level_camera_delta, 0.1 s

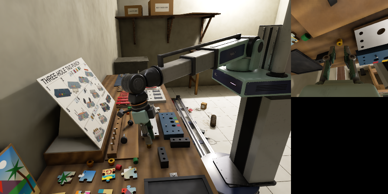R 3 398 550, 23 97 -7, 29 0 96, 26. Base. Camera 443, -1 37 93, 100 3 0

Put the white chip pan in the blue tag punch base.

R500442500
